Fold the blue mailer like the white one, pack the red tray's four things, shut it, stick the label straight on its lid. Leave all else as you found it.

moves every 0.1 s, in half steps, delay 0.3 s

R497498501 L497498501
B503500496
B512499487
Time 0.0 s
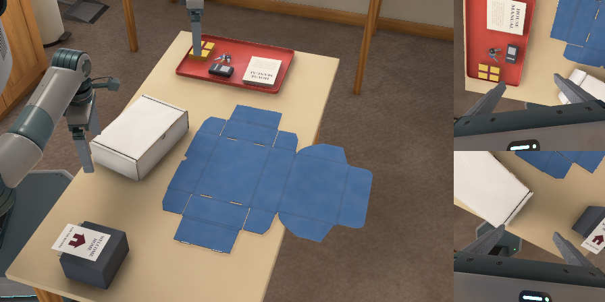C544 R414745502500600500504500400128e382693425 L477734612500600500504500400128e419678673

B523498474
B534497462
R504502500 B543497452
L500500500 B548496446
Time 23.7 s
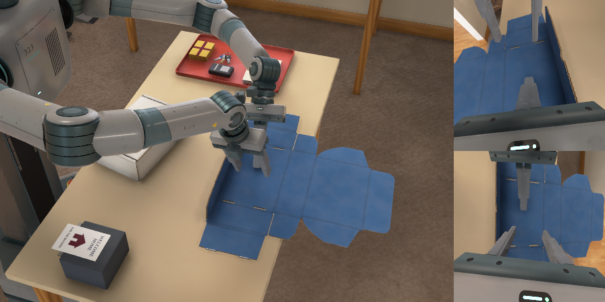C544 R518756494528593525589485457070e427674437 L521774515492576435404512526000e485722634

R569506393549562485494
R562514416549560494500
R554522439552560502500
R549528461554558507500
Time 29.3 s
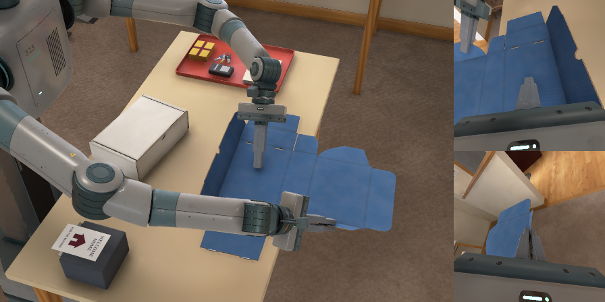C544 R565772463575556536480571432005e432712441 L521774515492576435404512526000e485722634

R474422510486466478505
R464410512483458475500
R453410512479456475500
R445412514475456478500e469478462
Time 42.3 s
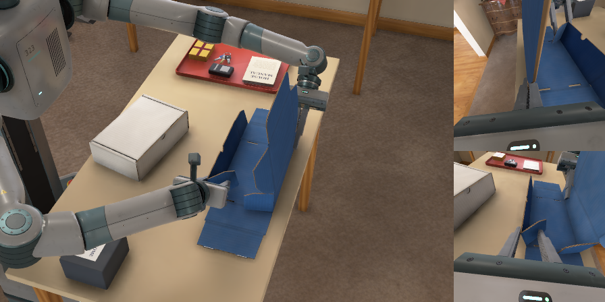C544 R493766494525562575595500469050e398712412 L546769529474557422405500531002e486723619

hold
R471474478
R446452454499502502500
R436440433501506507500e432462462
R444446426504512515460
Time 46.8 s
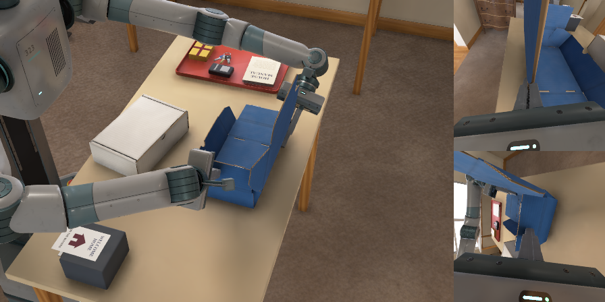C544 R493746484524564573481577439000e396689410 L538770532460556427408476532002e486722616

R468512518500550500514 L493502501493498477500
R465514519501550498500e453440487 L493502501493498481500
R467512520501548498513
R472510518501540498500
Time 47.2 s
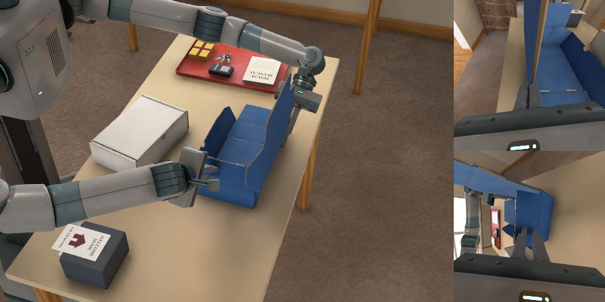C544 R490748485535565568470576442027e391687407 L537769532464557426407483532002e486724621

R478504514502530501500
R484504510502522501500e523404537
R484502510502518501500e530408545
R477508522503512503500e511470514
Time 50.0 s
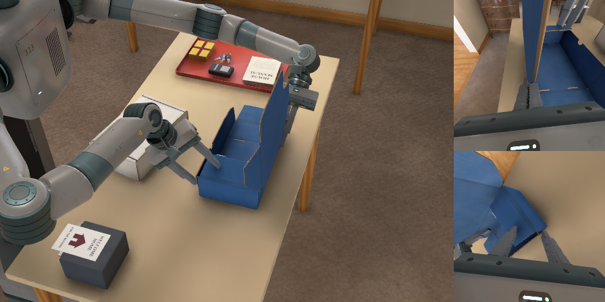C544 R486760496546587516418549471065e405697415 L537769532469557424405490531002e485726628

R490514502486472531500 L491502500494502484500
R488512501490462522500 L491502500494500484500
R488514501492454514500
R489512499492450512500
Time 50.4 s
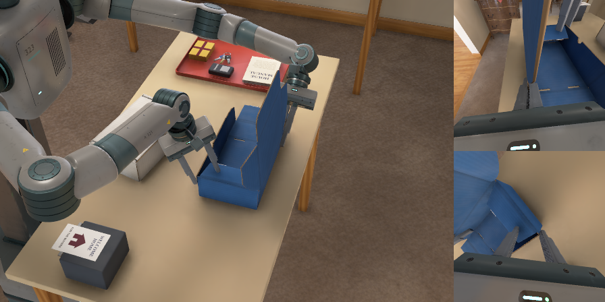C544 R486762496523597510411525461055e416691423 L537769532471558424405494531002e485727630

R491514500493448510500
R496514500493448510500
R498514499491448509500
R503512499491448509497
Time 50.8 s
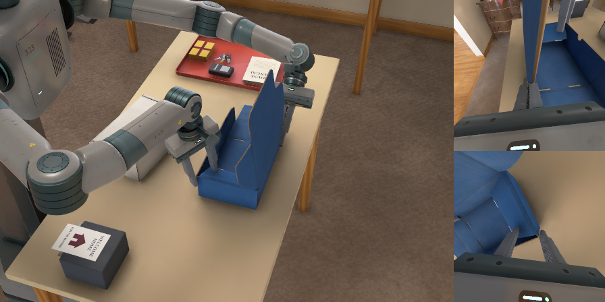C544 R485763496513599509422516440055e419690426 L536769533474558423405499531002e484727634

R505512498490448508500e527496528
R512514497488450508500e534500535
R527518495485450509497e543502546
R532518493483458508500e544504549
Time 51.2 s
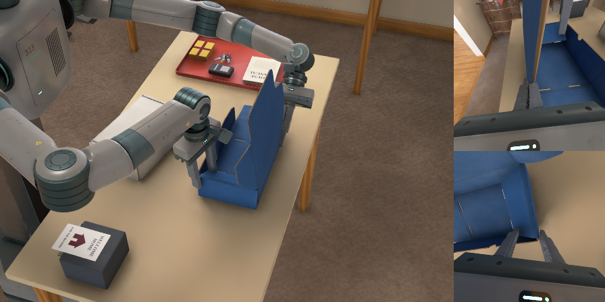C544 R485765496506599508441510420053e422691429 L536769533474558422405500531002e484727635

R528514497489472504500e532500536
R516510499494486499497e519500522
R508504502498494499500e508502510
R505502502
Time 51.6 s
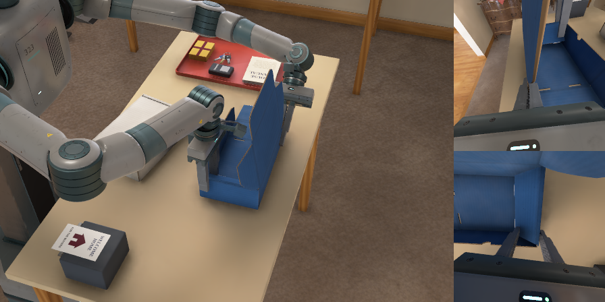C544 R488767495500600501462501407051e427690434 L536769533475558422405500530003e484727635

hold
hold
hold
R524506496501498498500
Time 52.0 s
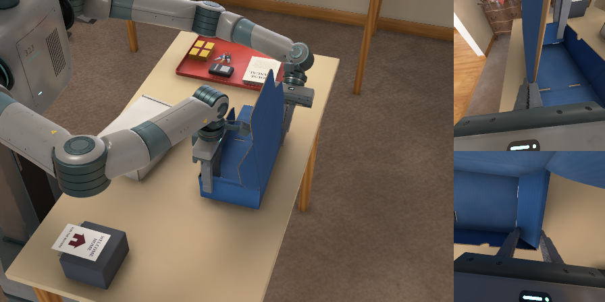C544 R490767495499600500466499406049e429690437 L537769533475558422405500530002e484728635

R544512489501496498503
R562518484501494498500
R565522483499492497500 L492502494500504500500
R551530488
R533536491
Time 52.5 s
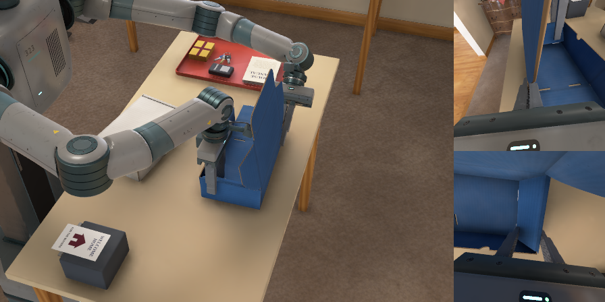C544 R493768494499600500468500405053e430690438 L537769533476558422405500530003e484728636

R514530493
R504522491501498498490
R499510488
R498502490501500498490
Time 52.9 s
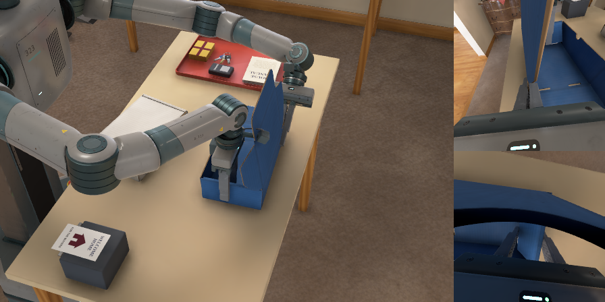C544 R501772492499600500470499404053e433693441 L537769533476557422405500530003e484728636

R497498488501500498490
R497496488501500498490
R496496485499500497490
R495496487499500497490
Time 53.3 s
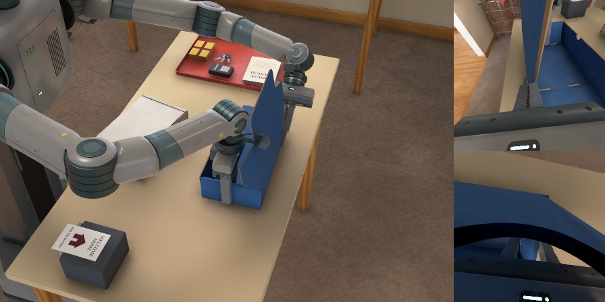C544 R501774490499600500471500404036e433695441 L537769533475557422405500530003e484728636

R497496488
R497496492498502499496
hold
R498498495496502500490
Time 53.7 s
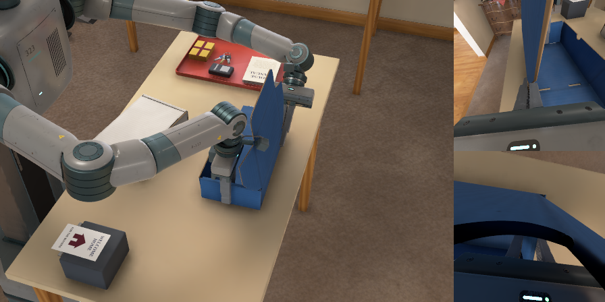C544 R500774488500600501472501404026e431695439 L537769533475557422405500530003e484728636

hold
hold
R499498497
hold
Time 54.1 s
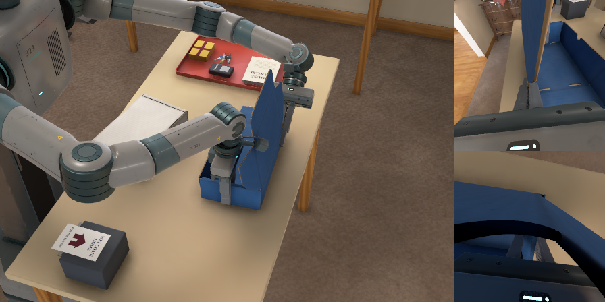C544 R500774488500600501471501404024e431695438 L536769532475557422405500530003e484728635

hold
R499496497497500501490
R499496497497500501490
R500496496496502498490
R508496497492502483491e494488493
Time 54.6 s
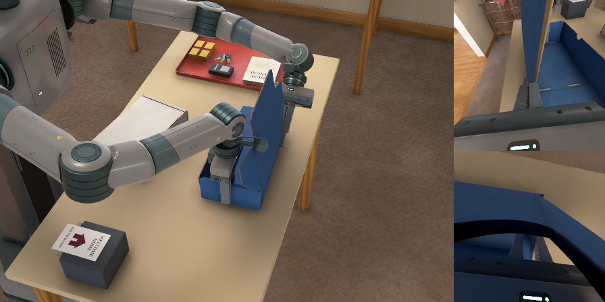C544 R500774487500600501471501404021e430695438 L536769532475557422405500530003e484728635

R516494494488502468500
R525490494485500456500
R529488494484500449500
R532486493483502446494
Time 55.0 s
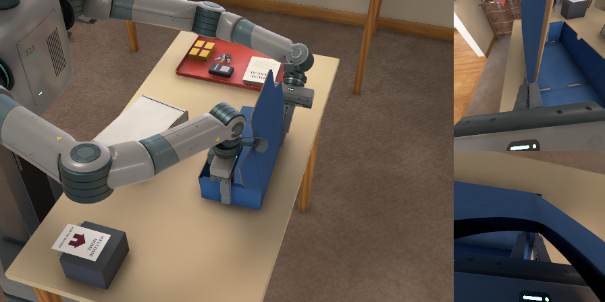C544 R500773487502600500471501404015e430695437 L537769533475557422405500530003e484728636

R532486493484502444500
R533486495482502443500e485506484
R533488495482502443500
R533488495482502443500
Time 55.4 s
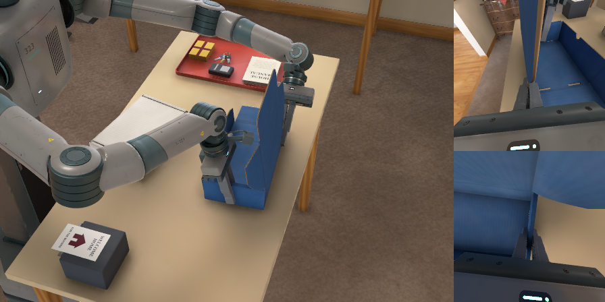C544 R503773485524597493472500404011e426693432 L537769533477557421404501529003e483727636

R533488495482504443500
R533490495483504446506
R534492493483506446500
R531498494482506448500e509558513
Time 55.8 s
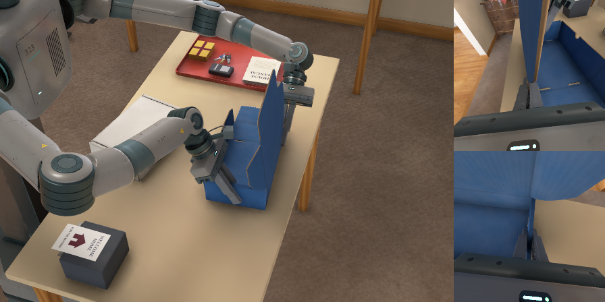C544 R508771484551585486473500404011e422694428 L538769533477558421404501528003e484728636

R528504495484506453500e509556513
R521516498489506466504
R513528500
R508540502
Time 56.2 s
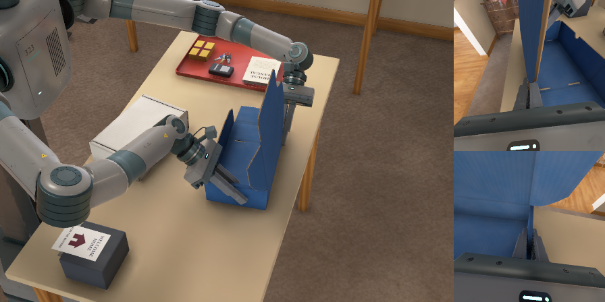C544 R512769483572567481473501404012e420701427 L538769533477558421404501528003e484728636

R504546500495508496506
R502542501
R502532501
hold
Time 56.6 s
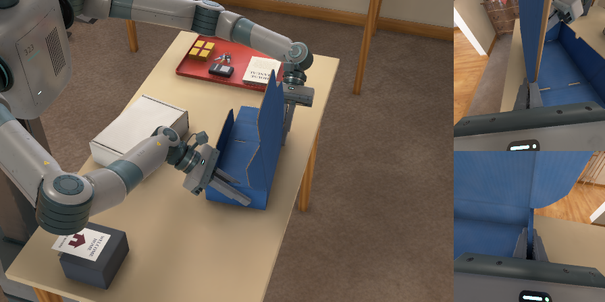C544 R514770482581556479474501403011e419706427 L537769533477558421404501528003e484728636

hold
hold
hold
hold
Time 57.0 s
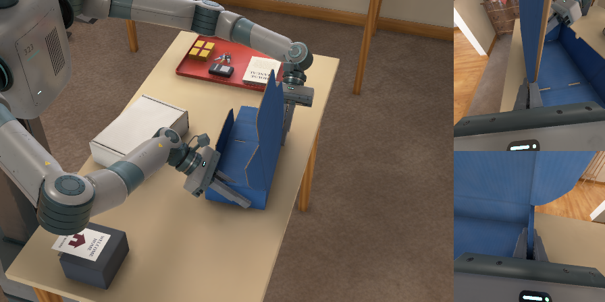C544 R514773482579558479474501403011e420707427 L537769533477558421404501528003e484728636

R502518501
R502510501495508491490
R499504502
R497498503 L486502492501508503540
R497496503 L485502493501508503540
L493498497500504500536
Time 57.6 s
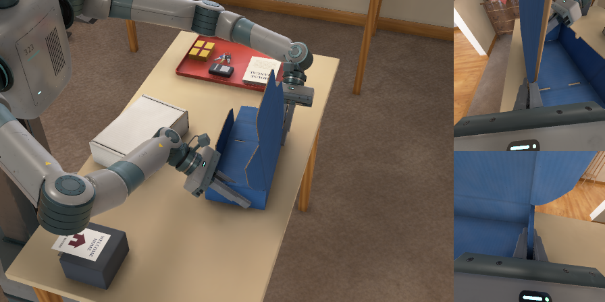C544 R514773482579558479474501403010e420707427 L537769533477558421404501528003e484728636

L497496501500502500500
hold
hold
L497492501
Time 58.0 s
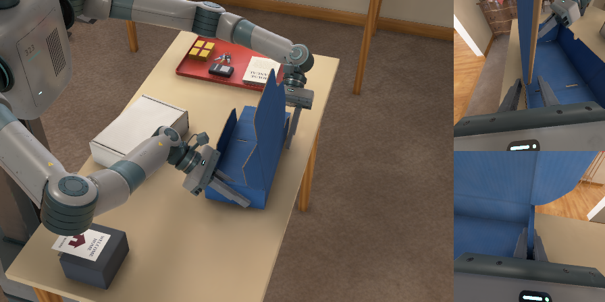C544 R514772482579556477472500404010e420708428 L536770532475558422405500531055e484728635

R499502502 L501460507500496500500
L505424513500492500514
L508394517500488500500e503452541
L507382519500484500500e506446545
L501380512500480500500e502446549
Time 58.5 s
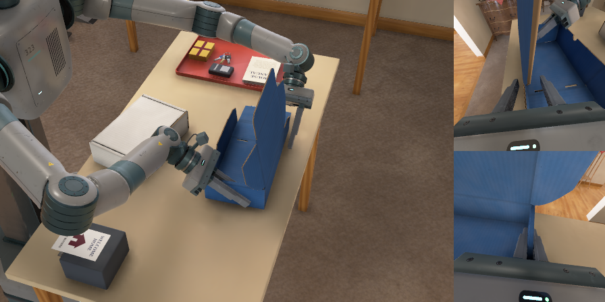C544 R514772482580556476471500404009e420708428 L536769533474558422405500531056e484727635

L497382503500472500500e499446555
Re507500508 L492382494500468500500e494446557
L489388491498466499500e495448550
L491416491498474499500e496460533
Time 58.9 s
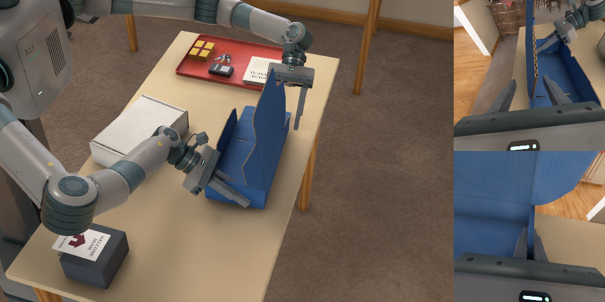C544 R514772482580556476471500404009e420708428 L537752535481558421403500523070e484719643

hold
hold
hold
hold
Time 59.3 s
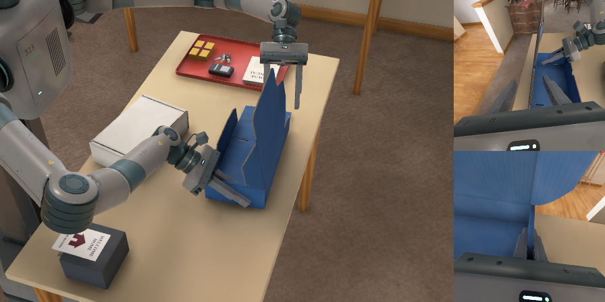C544 R514772482580555476471500404009e421707428 L536734534496558418400501506070e484711652

hold
hold
hold
L498500499
L501500498
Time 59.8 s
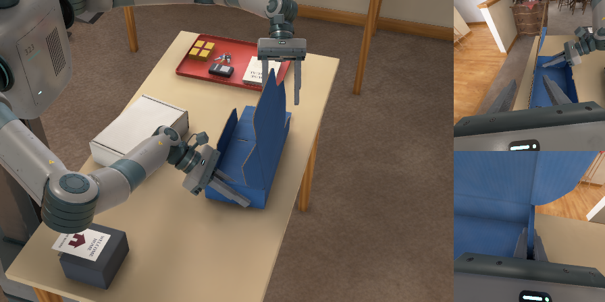C544 R514772482580556476471500404009e421707428 L536732534498557418400500503070e483709653

hold
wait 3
L527498488
L557498480
L573498474500498500500
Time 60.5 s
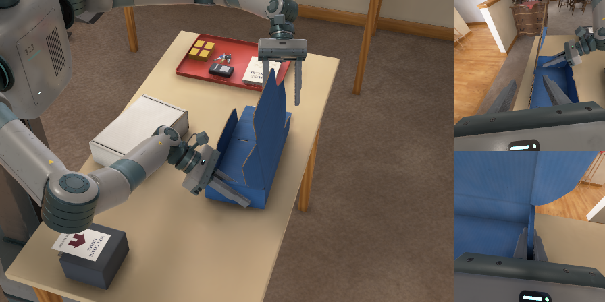C544 R514772482580556476471500404009e421707428 L536732534497557418400500503070e484710652

L575498475500496500500
L567498478500492500500
L562498480500490500500
L558498483501490498500
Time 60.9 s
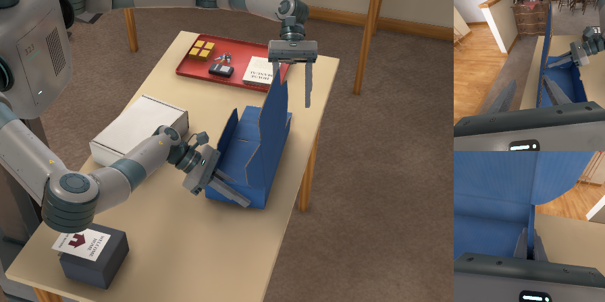C544 R514772482579556476471500404009e421707428 L545732531497557418400500503070e486709646

L556498484501490498500e511482441
L541498488
hold
hold
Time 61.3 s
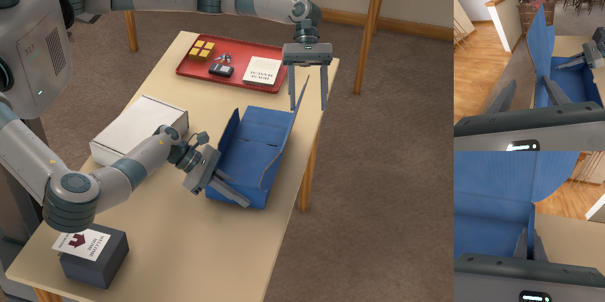C544 R514772482579556475470500405009e421707429 L555732528500557418400500499071e488708636

R498500504498496495500
hold
hold
L466502511500508500500
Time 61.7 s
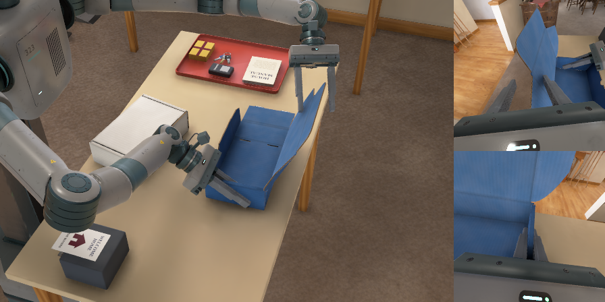C544 R514772482579556475469500405009e422707429 L559733527502558418400500497071e489706631

L435508521500516500500
L407516530500524500500
L402518532500526500500
L425512525500522500500
hold
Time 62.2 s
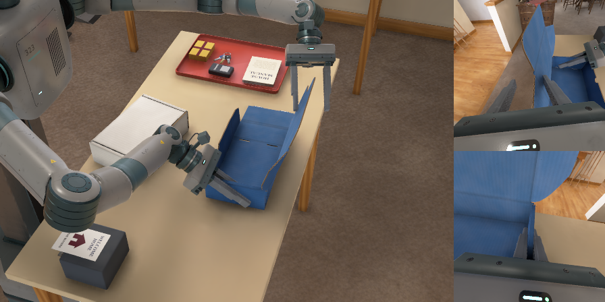C544 R514772482579556475470500405009e422707429 L554733528499558418400500502070e488707634

L480502506
hold
hold
hold
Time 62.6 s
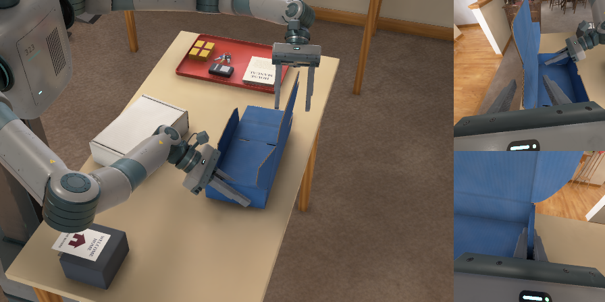C544 R514772483580555476471500404009e421707429 L543735532490558419401500512070e486711641

L498536519503508499500e498512495
L499574537503514499466e500526491
L498606552504518500500e497536492
L496614557505520498500e493546492
L493614558505518498500e492546494
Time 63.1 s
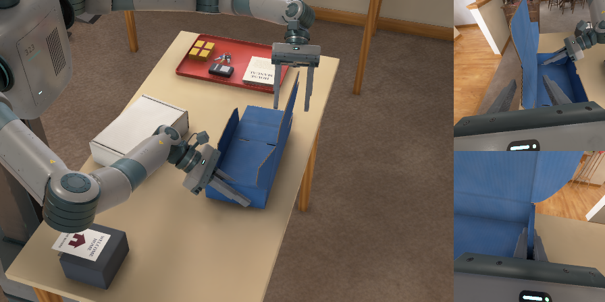C544 R514772483580555476471500404009e422707429 L543736533489558419401500514070e486712642

L488612556505514498500
L471594553504510500500
L453574545
L430544523
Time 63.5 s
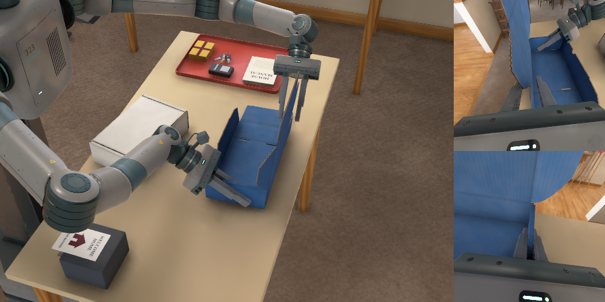C544 R514772483579556476471500404009e421707429 L543754541481560422403500524036e485718642

L414522496503496499500
L414508461503486499500e476514557
L425502433500474500500e484506539
L452498412499466502500
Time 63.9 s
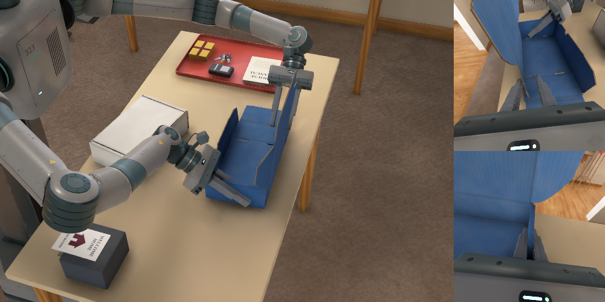C544 R514772483580556477472500404009e421707428 L537767548478561424404500528037e482725648

L480498405497462501500
L507496413497464501500
L521494435498472499500
L526486496498482499500
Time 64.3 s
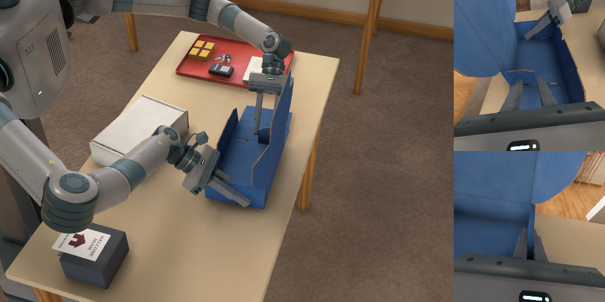C544 R514772482580555476471500404009e421707428 L526768540488562423401500516036e478726657

L520480562500492500500
L506478613500506500500e473490573
L490484634500518500500e468492580
L472490634498532499500e468500569
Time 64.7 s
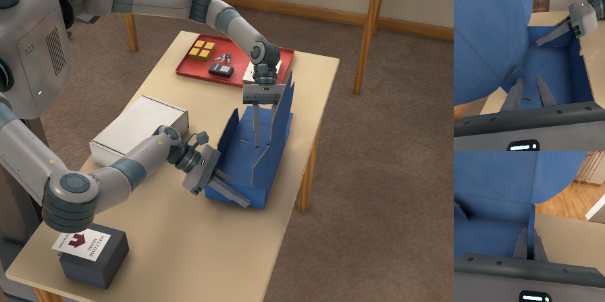C544 R514772482579556476471500404009e421707429 L528768530500562421400500500036e480726653

L461496629498542499500e472500556
L445500620500542500500
L428502610500538500500
L404504590500526500500
